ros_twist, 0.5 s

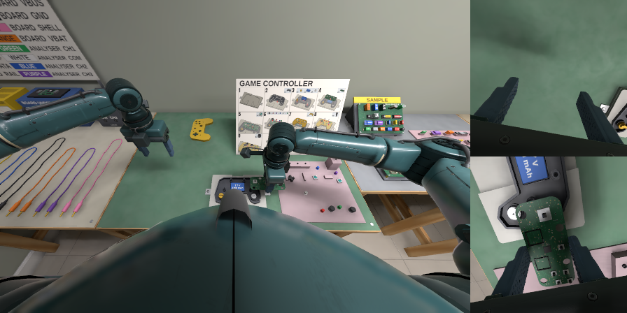R 372 -114 59, 0 -1 -100, 100 -2 0, 50. L 447 256 129, 0 0 -100, -1 -100 0, 75. Base. Head 0 52. Camera 105 -1 536, 62 0 -78, -1 -100 0

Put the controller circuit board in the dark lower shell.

right_twist: {linear: {x: 0.019, y: 0.189, z: -0.011}, angular: {x: 0.01, y: -0.02, z: -0.02}}
right_gripper: {position: 0.048}
left_twist: {linear: {x: 0.000, y: 0.000, z: 0.000}, angular: {x: 0.00, y: 0.00, z: 0.00}}
left_gripper: {position: 0.075}
cmd_vel: {linear: {x: 0.000, y: 0.000}, angular: {z: 0.000}}
head: {pan: 0.00, tilt: 0.00}
